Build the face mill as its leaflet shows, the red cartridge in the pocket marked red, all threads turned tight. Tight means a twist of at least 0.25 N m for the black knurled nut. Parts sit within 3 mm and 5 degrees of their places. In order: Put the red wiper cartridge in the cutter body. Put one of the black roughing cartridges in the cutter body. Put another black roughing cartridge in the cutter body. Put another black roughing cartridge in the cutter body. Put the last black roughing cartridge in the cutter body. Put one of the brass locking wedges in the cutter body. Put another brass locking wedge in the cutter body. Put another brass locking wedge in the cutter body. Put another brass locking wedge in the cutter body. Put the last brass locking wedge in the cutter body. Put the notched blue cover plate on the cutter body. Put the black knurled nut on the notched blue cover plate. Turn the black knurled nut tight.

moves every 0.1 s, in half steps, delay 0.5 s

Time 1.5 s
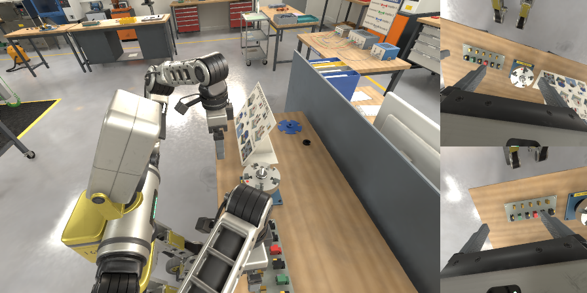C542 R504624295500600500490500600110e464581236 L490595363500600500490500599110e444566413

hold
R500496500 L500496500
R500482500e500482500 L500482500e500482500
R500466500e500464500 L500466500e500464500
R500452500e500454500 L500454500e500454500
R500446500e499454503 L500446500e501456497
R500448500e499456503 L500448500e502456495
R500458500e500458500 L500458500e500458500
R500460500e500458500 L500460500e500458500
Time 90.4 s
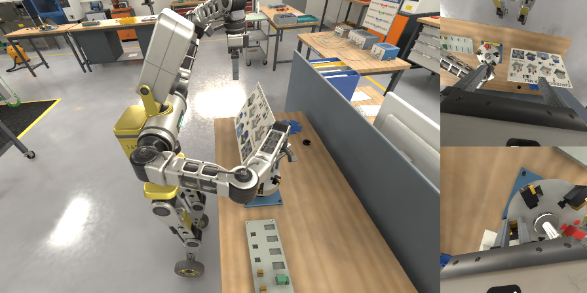C542 R545670399500600500422500438018e505613339 L507573435500600500505500600110e470543491

R499470498
R497460490500502500500
R493458479500506500500
R484470449500510500500
R475488416500516500500
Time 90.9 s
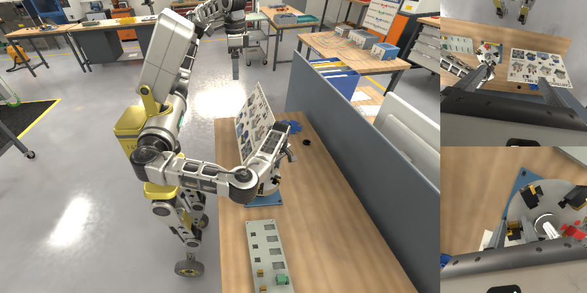C542 R545670399500600500422500438033e505613339 L507573435500600500505500600110e470543491

R470498393500520500500
R468500384501522502500
R464502381501524502500
R464502381500524500500
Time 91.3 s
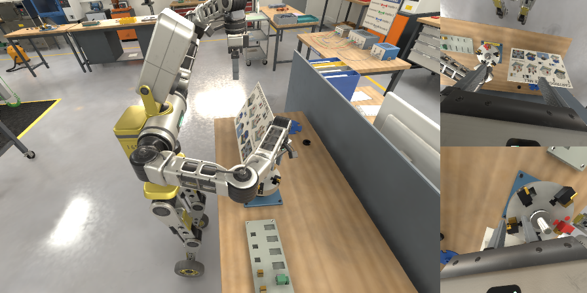C542 R545662397500600500420500439033e505610337 L507573435500600500505500600110e470543491

R464500381498524501500
R466500380498522501500
R466500380499522503500
R466502380501524502500e414492444
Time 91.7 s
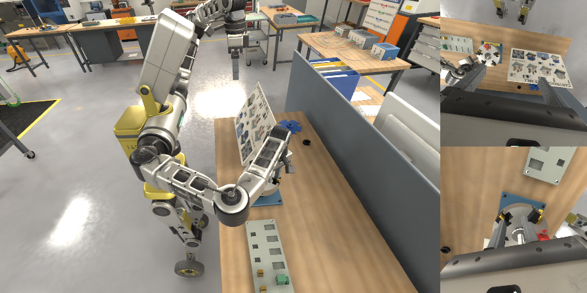C542 R539661380501600500414501449033e495610318 L507573435500600500505500600110e470543491

R467510382500524500500
R465522383500522500500
R466548385498522501500
R470572392498522501500
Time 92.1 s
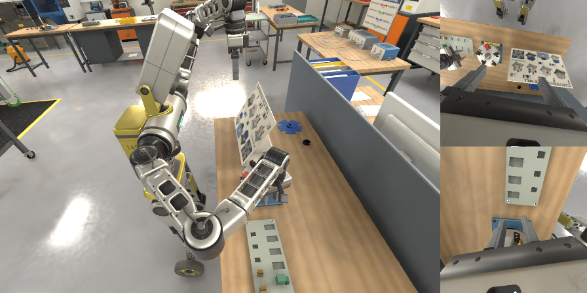C542 R530661351501600500406501467033e478610301 L507573435500600500505500600110e470543491

R476586417498516501500
R484590445500510500500
R493580474
R497564490
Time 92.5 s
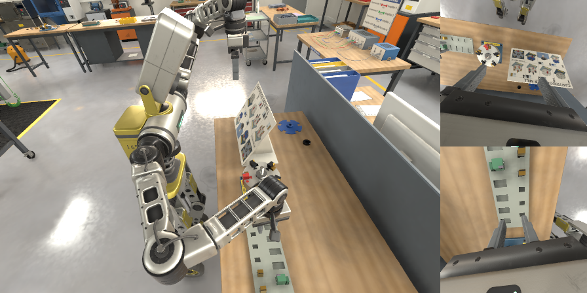C542 R523663326500600501401500483033e459610290 L507573435500600500505500600110e470543491

R500540500
R500520500
R501506502
R501502502
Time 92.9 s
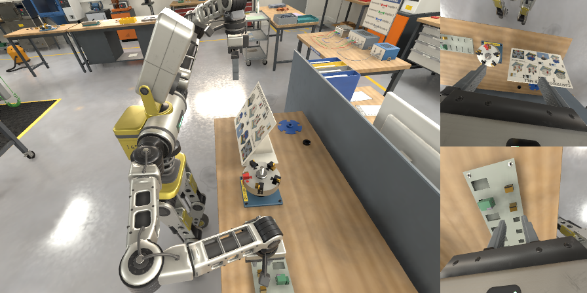C542 R517680308500600500400500495033e449612288 L507573435500600500505500600110e470543491

hold
hold
R500500500500502500467
hold
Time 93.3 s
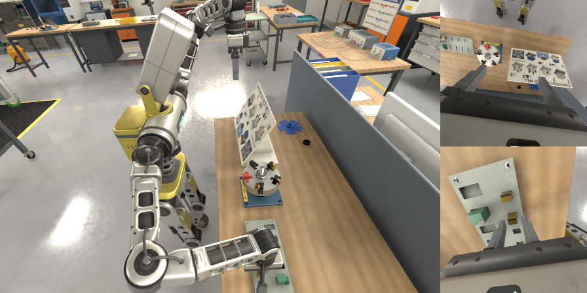C542 R517690307500600500400500496033e450614288 L507573435500600500505500600110e470543491

hold
hold
R500498500
R500486500
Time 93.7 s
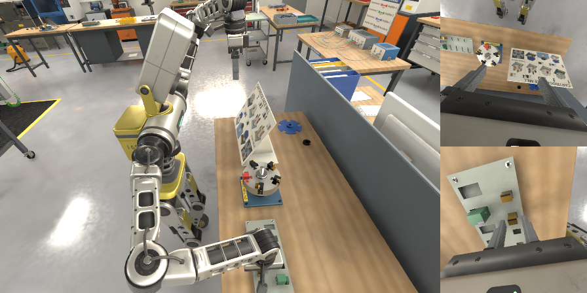C542 R517690307500600500400500496032e450614288 L507573435500600500505500600110e470543491

R500470500500498500500
R502440504500496500500
R504412512500490500500
R512396535500468500500
R518396559500442500500
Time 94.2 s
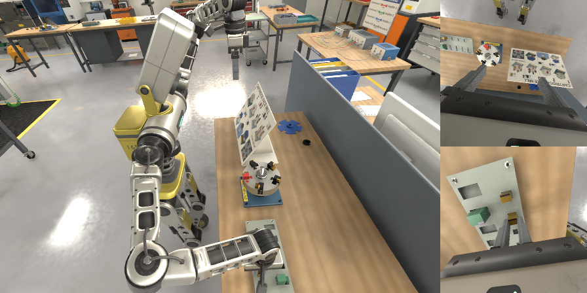C542 R517690307500600500400500497017e450614288 L507573435500600500505500600110e470543491

R526408583500418500500e555482514
R532422598500404500500e571478523 Le501498502
R533450605498398501500
R531476606500398500500
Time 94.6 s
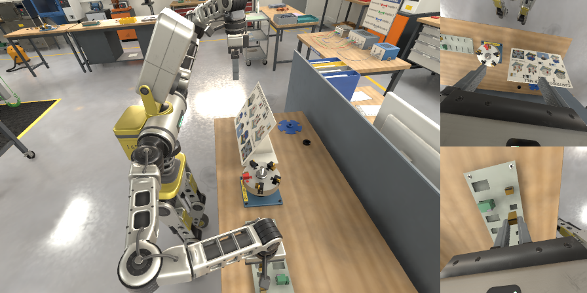C542 R518675308500600500400500490017e449612287 L507573435500600500505500600110e470543491

R532492603500398500500
R532498603500398500500
R533500605502396499500e577496554 Le500502500
R533500605502396499500e573496561
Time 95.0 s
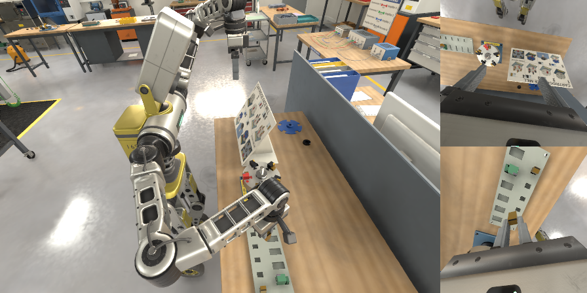C542 R524657327500600500425500434017e459608290 L507573435500600500505500600110e470543491

R533500605502398499500e570496567
R532500603502400499500e565498572
R529500593499408498500e555498568
R524500580499422498500e545500564
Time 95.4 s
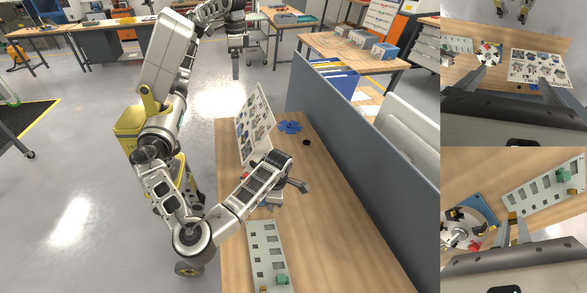C542 R531655349500600500490499400017e476608299 L507573435500600500505500600110e470543491

R516500551502448499500e526498540
R509502525502474499500
R504516507502490499500
R501530502
